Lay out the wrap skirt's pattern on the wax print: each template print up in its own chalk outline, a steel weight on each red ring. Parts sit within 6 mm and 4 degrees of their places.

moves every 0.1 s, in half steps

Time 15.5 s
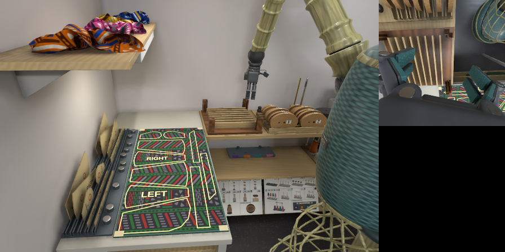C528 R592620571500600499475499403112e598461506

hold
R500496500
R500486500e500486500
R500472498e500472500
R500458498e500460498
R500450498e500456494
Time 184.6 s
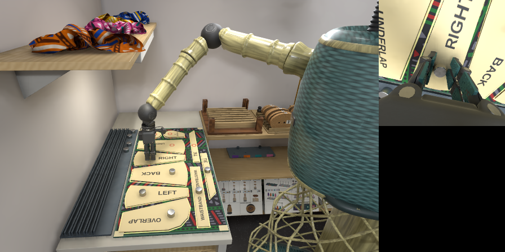C528 R454670491499600500508500400039e529536546

hold
R502496498
R502486498
R500474500e506492506
R492468503
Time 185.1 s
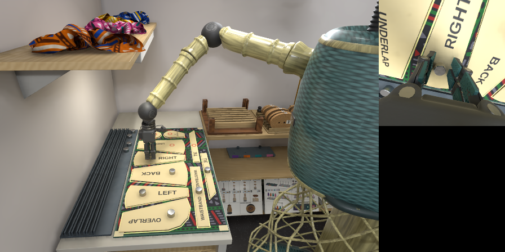C528 R454667491499600500508500400039e530534547

R479468508
R458480519
R438494527e487524489
R417502538e479540482
R404502543e474544474
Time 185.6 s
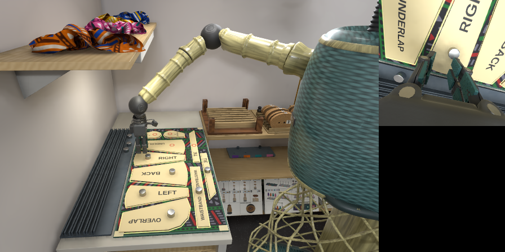C528 R441663498500600499508500400039e528537545

R410500543e474542472
R423500536e476544474
R446500524
R469504512502500502500
R486502505
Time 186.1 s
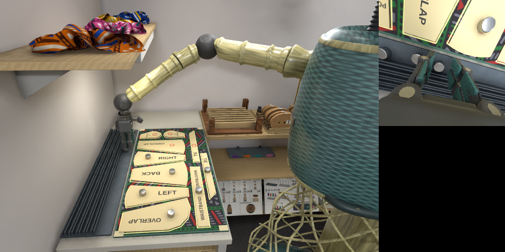C528 R423663506500600499508499400039e523547539

R494502502
R496500502
hold
hold
hold
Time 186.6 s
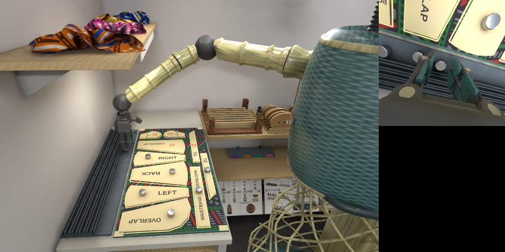C528 R422664506499600500508500400039e522548538

R500516500
R498534500
R498536500
R498522500502500500479
R502508500
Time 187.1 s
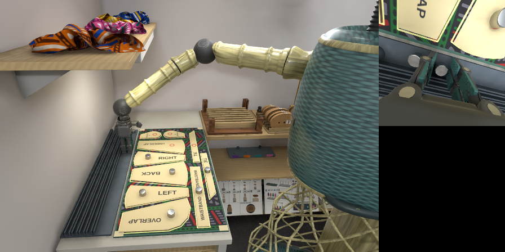C528 R422670506500600501508501400027e521552536

R502500498
hold
R500498500
R500486500
R502474500e507488511
R512464503
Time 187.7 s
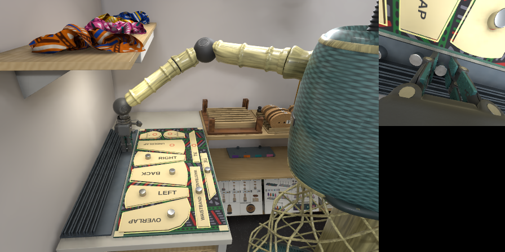C528 R422669506499600501508501400026e521550537

R526466506
R551476512
R579492520e544462558
R600498528e557462571
R616498531e565458573
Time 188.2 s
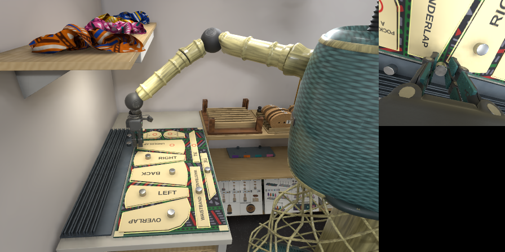C528 R438663511498600501508501400026e531539550

R624498534498500498500e569460572
R626498534e571464568
R624498532e573466564
R616498529e570470556
R594500527e559480545
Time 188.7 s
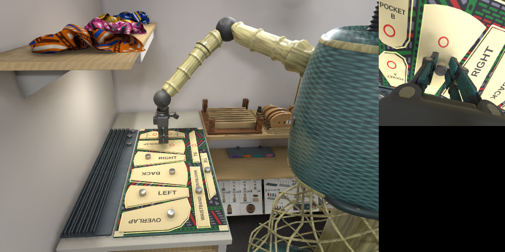C528 R471663519498600500508500400026e551529568

R571502520e546488534
R541512511
R518522503
R504524500
R500522498
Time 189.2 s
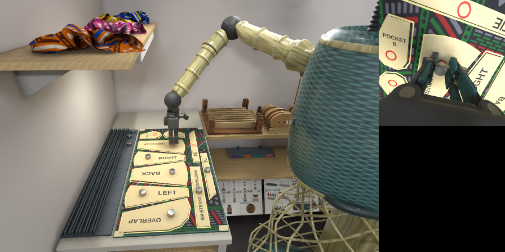C528 R481667522500600500508500400026e556529572

R500514498
R500508500
R500502498
R500500496
hold
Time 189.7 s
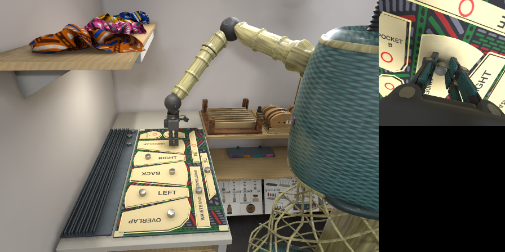C528 R481669522499600500508500400026e555530571

hold
hold
R498502498
R498504498498500500512
hold
hold
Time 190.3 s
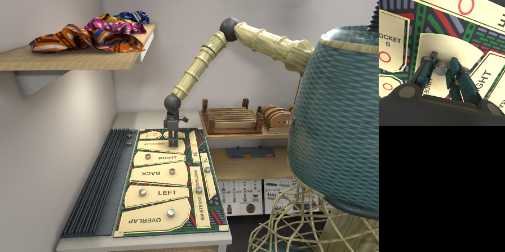C528 R481670522500600499508499400038e554531571

hold
R500498498
R500486498
R498474500e510490505
R492466499e510488505
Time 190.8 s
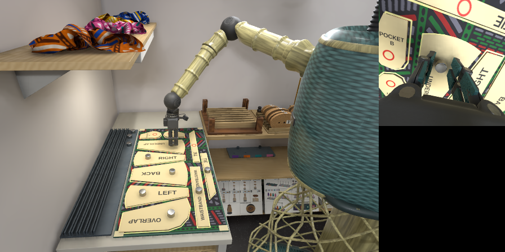C528 R481666522499600499508499400039e555529572

R480468498e500492498
R454480498e481500484
R428494496e462514473
R406500497e449524464
R392500498e441530455
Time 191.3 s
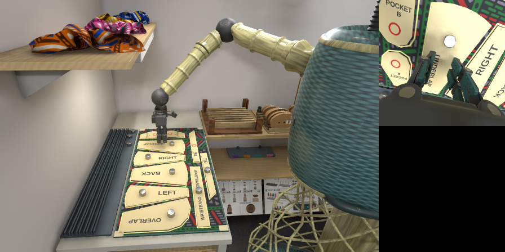C528 R466663522500600499508499400039e549531567

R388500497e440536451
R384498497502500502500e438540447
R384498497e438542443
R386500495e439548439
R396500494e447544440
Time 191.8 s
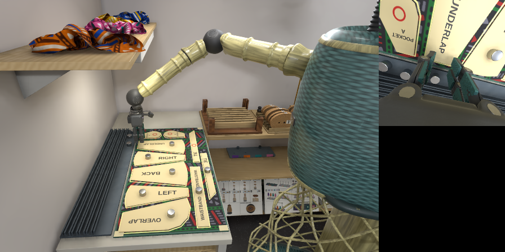C528 R432663521500600500508499400039e532543552

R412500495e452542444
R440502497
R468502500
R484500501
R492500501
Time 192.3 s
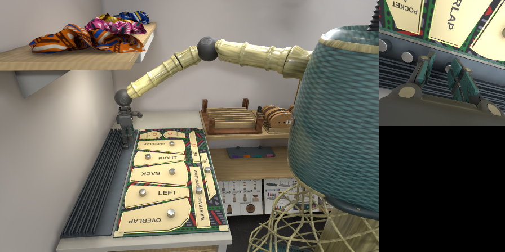C528 R420663521500600500508500400039e525550542

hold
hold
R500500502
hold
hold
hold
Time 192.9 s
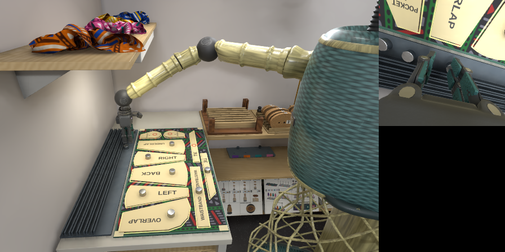C528 R420664521499600500508500400039e524550542

R502498500
R502496500500500500540
R500486500500500500540
R500474500500500500540
R500468498500500500540
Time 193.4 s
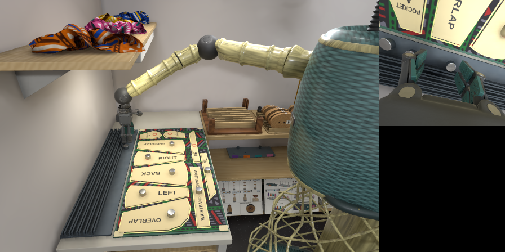C528 R420660521499600500508500400079e525548543

R500470496500500500525
R500480498
R500490500
R500496500
R500496498
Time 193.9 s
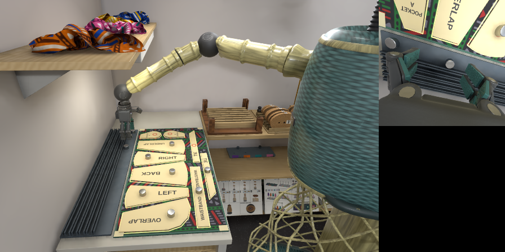C528 R420657521499600500508500400100e526545543

hold
hold
hold
R501500492500500500460
R501502482500500500460
R504514470502500500460e493508491
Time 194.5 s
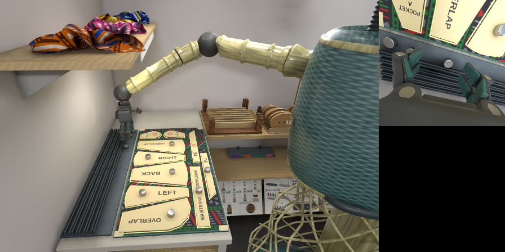C528 R420657519499600500508500400080e525545542

R507526464502500500460
R504530474500500500481
R501524490
R502518496
R502510498
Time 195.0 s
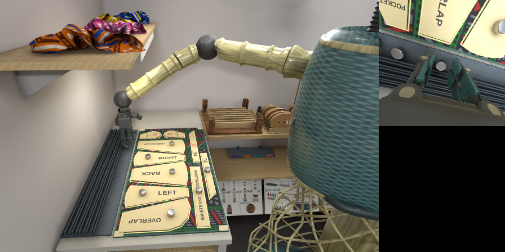C528 R421663514499600500508500400039e524548540

R500504498
hold
hold
hold
R500518500
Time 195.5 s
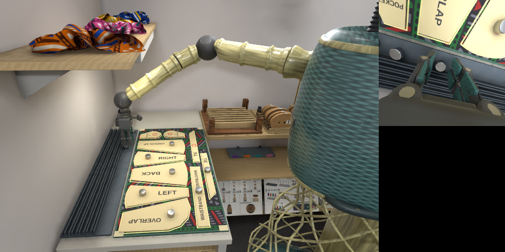C528 R421664514499600500508500400039e523548540

R500534498
R500536498
R500522500500500500479
R502510500
hold
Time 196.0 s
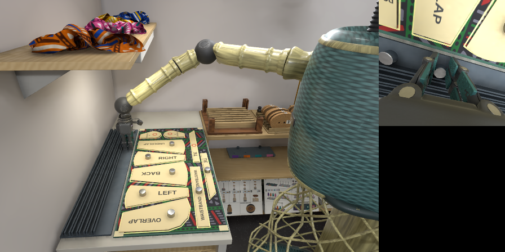C528 R421671514500600500508500400027e522553538

hold
R498496500
R500486500e504496506
R502472500e507486511
R510464505e513474517
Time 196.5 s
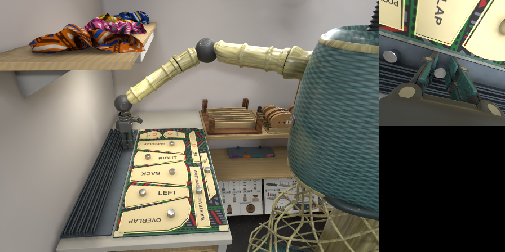C528 R421667514499600500508501400026e523551540

R519466512
R540478525
R559492543
R578498556e559470571
R591498565e566472577
